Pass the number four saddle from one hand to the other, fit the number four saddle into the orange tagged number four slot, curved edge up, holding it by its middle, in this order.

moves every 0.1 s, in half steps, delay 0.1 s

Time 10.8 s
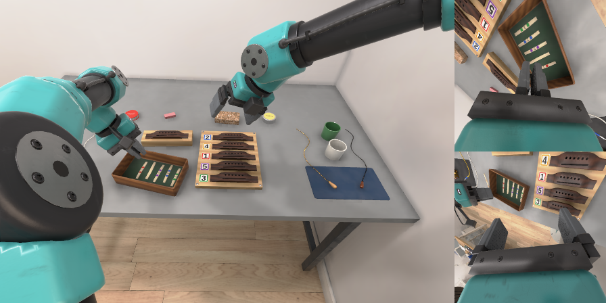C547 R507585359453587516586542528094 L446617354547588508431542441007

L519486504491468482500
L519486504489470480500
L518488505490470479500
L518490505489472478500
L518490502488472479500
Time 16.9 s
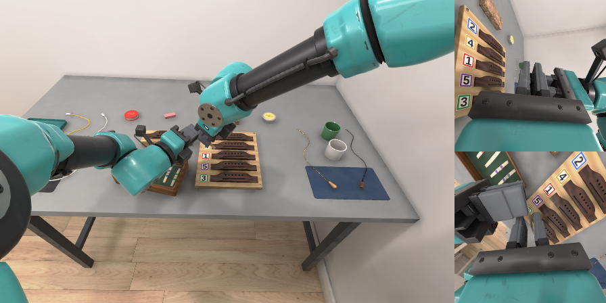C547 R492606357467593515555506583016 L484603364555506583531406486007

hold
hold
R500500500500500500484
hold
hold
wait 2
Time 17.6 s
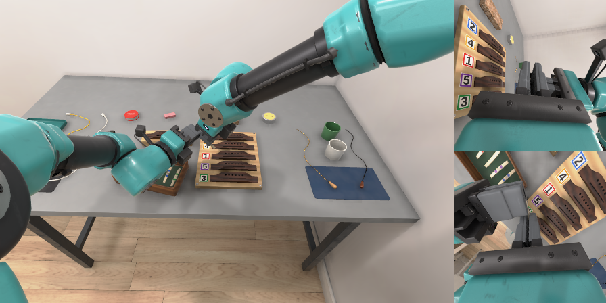C547 R492606357467593515555506583002 L484603364555506583531406486007

hold
L502500501500500500517
hold
hold
hold
R503500507 L496498495
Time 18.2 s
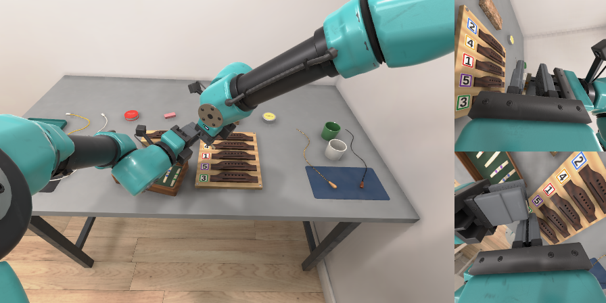C547 R492606357467593515555506583002 L484603364555506583531406486024

R510500517 L491494484
R518504527501498498500 L482490470500500500540
R524508536503492495500 L468484454500500500540
R527516538505484489500 L458480437500500500540
R526522537507478483500 L453474427500500500540
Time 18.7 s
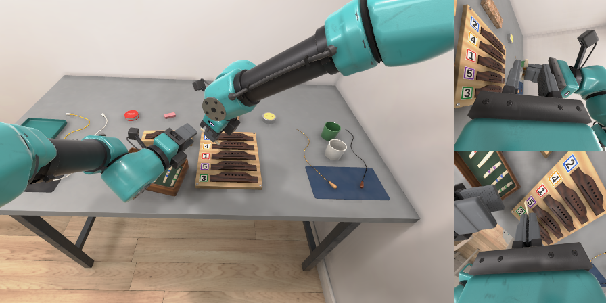C547 R495607362468594515553504585002 L480600358555506583531406486037

R521526534506474480500 L453474427500502500540
R523526533507472478500 L455476431500502500539
R523528533507472478500 L466482447
R521524534509472480500 L478488465
R522526535509472480500 L488494482
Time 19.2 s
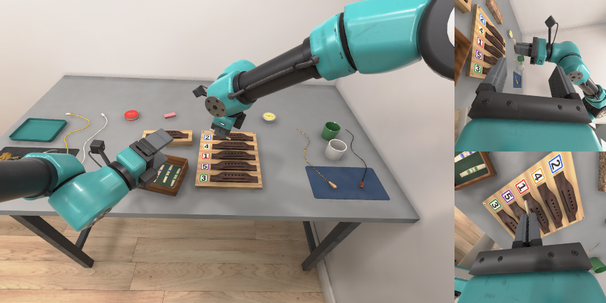C547 R502613372482597515530491595002 L468594340555506583531406486082

R524524536509472480500 L496498492
R522526532509474480500
R518522527508476481500
R514516522505480486500
R510512517504486491500
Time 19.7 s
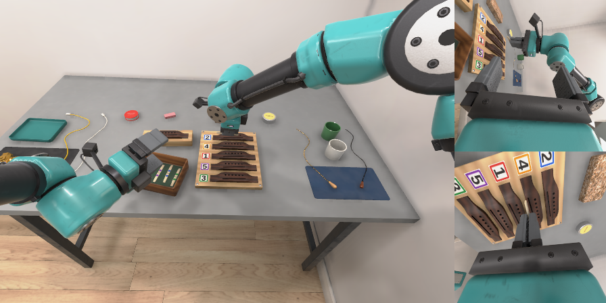C547 R508620381497598520500480598002 L466593337555506583531406486094

R506506509 L500500500
R501502503501498498500
R500500500
hold
hold
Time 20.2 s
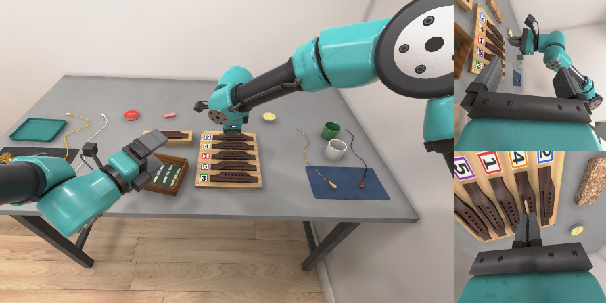C547 R509622383499598521495479598002 L466593337556506583531406486094

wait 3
R502506501496500502500
R504514501492500502500
R509524501486500503500
R513534502481500504500
R515536503479500505500
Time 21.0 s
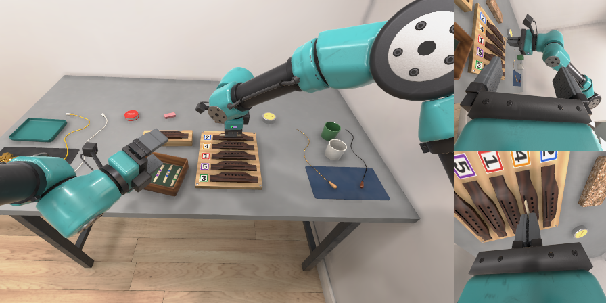C547 R510625383497599515495485599002 L466593337556506583531406486094

R512534501479500505500
R507528500486500503500
R504524501492500502500
R503518499
R503518499
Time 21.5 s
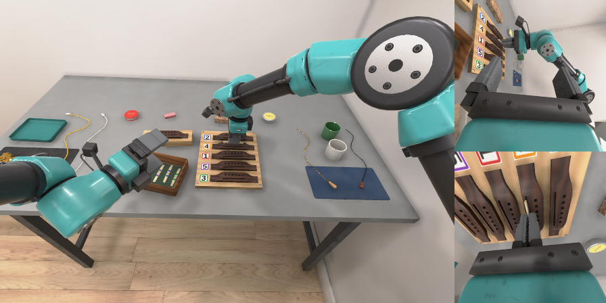C547 R513633383494600500495500600002 L466593337555506583531406486094

R500510500
hold
hold
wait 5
R500502500
hold
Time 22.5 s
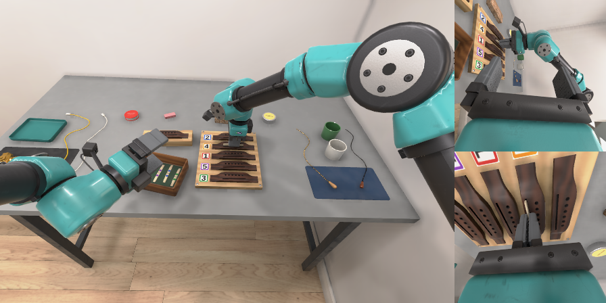C547 R513636383494600499495500600002 L466593337556506583531406486094

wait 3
R500502500
hold
R500504500
hold
R500502500
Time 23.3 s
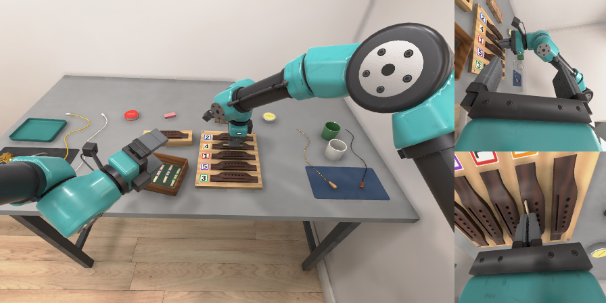C547 R513636383494600499495500600002 L466593337556506583531406486094

R500502500
R503502499
R503502499499500497500
R502504501502500494500
R500506500500500493500
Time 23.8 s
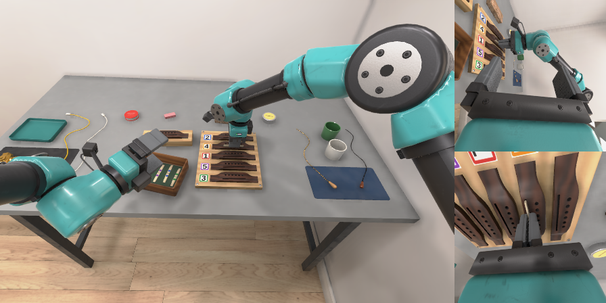C547 R513637383496600500495500600002 L466593337556506583531406486094

R500506500500500493500
R500506500
R500504500
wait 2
R500502500500500500522
hold
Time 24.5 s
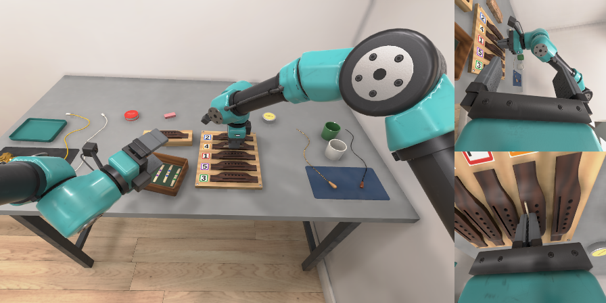C547 R513638383499600500495500600002 L466593337556506583531406486094

hold
hold
R501500498
hold
hold
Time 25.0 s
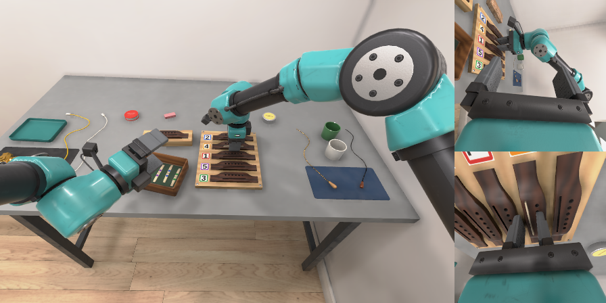C547 R513638383499600500495500600024 L466593337556506583531406486094

hold
R500494500500500500540
R500482500500500500540
R501468498503500502540
R501458496507498505540
R504446491513500506540
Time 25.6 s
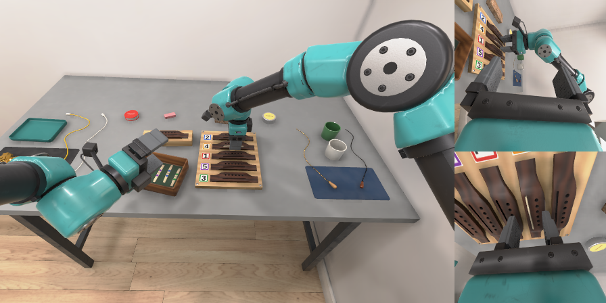C547 R514633383498600502495498600046 L466593337556506583531406486094

R510434482521500512540
R514428480526500515534
R514430480526500515500
R509444484520500514500
R505462489513500509500
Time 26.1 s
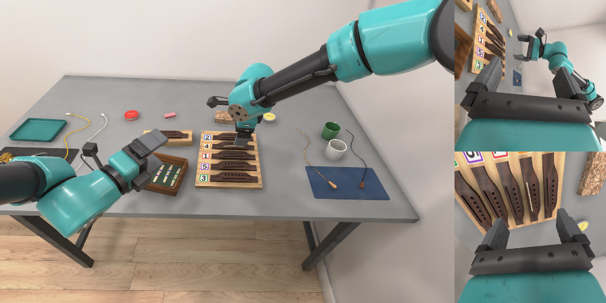C547 R516614378485596523497476597094 L466593337556506583531406486094

R502480494507500505500
R502492497
hold
hold
hold
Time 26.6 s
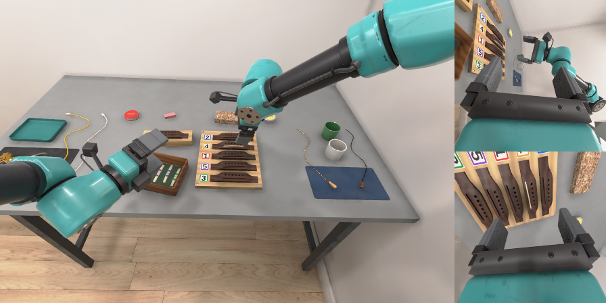C547 R517611377484595526497473596094 L466593337556506583531406486094

hold
hold
hold
hold
hold
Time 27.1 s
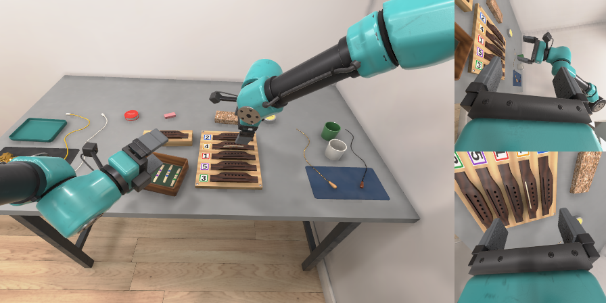C547 R517612377484595526497473596094 L466593337556506583531406486094

hold
hold
hold
hold
hold
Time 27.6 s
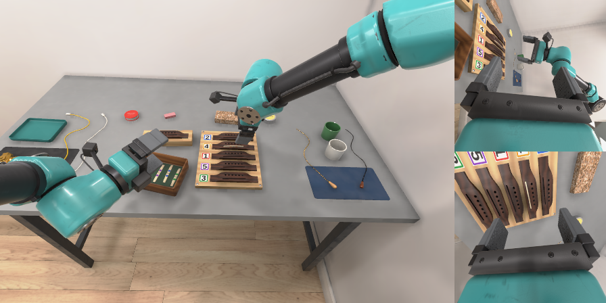C547 R517612377484595526497473596094 L466593337556506583531406486094

done
